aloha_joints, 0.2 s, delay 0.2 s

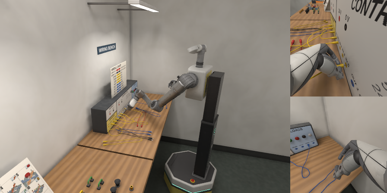R joints -20 59 -5 136 22 -52 93, 482 -397 183, 35 49 -80, 82 -58 0, 12, tips 16 31 123, 18 71 124, 7 47 80, -11 43 71. L joints 39 7 -37 65 -11 -100 160, 737 189 52, 60 4 -80, 31 -94 18, 0, tips 18 -39 121, 19 -61 123, 7 -49 69, -11 -47 61. Torso joints 803. Base. Camera -338 1660 932, 46 -81 -37, -86 -50 2
[0.686, 0.129, -0.654, 1.126, -0.189, -1.738, 2.786, 0.00, 0.018, -0.039, 0.121, 0.019, -0.061, 0.123, 0.007, -0.049, 0.069, -0.011, -0.047, 0.061, -0.343, 1.037, -0.080, 2.375, 0.386, -0.913, 1.615, 0.12, 0.016, 0.031, 0.123, 0.018, 0.071, 0.124, 0.007, 0.047, 0.080, -0.011, 0.043, 0.071, 0.803, 0.000, 0.000, 0.000]

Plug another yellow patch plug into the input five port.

[0.704, 0.128, -0.650, 1.092, -0.180, -1.719, 2.784, 0.00, 0.019, -0.059, 0.112, 0.023, -0.041, 0.112, 0.007, -0.049, 0.068, -0.011, -0.047, 0.060, -0.342, 1.037, -0.081, 2.375, 0.386, -0.914, 1.615, 0.12, 0.016, 0.030, 0.123, 0.018, 0.070, 0.123, 0.007, 0.047, 0.080, -0.011, 0.043, 0.071, 0.803, 0.000, 0.000, 0.000]
